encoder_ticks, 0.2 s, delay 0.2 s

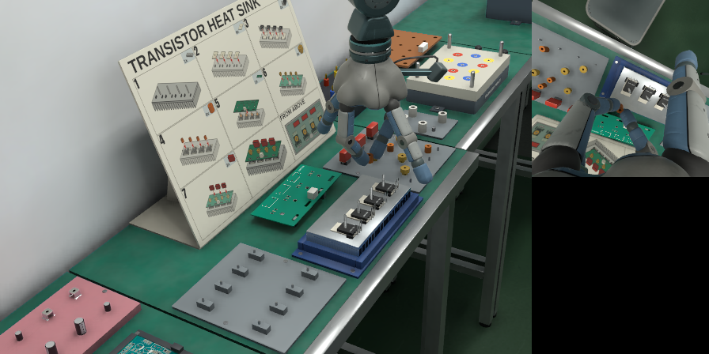R joints 34 -83 13 103 0 64 -26, 437 187 92, 0 0 -100, 25 97 0, 7, tips 0 -14 157, 114 0 147, 0 13 157, -108 0 150. Torso joints 489. Camera -91 1048 659, 56 -65 -51, -78 -62 -6
2430,1104,2198,3221,2047,2774,1755,7,0,-14,157,114,0,147,0,13,157,-108,0,150,489

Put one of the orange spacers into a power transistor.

2300,1112,2252,3117,2042,2823,1882,0,0,-11,155,114,0,146,0,8,155,-107,0,151,489
